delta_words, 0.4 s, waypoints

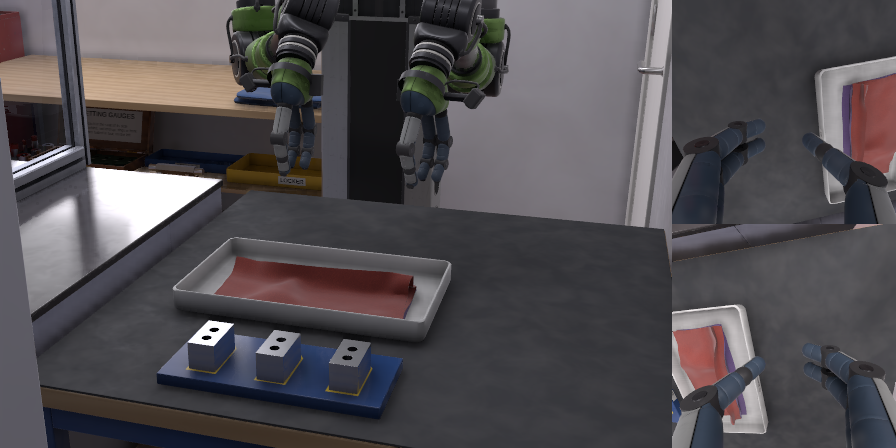R -67 365 1283, -3 100 -9, 30 9 95, 40, tips 0 -29 145, 12 28 146, -12 28 146. L 123 366 1224, -2 100 -9, -53 -9 -85, 40, tips 0 29 145, 12 -28 147, -12 -27 147. Base. Camera 493, 0 34 94, 100 0 0

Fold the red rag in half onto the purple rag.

done
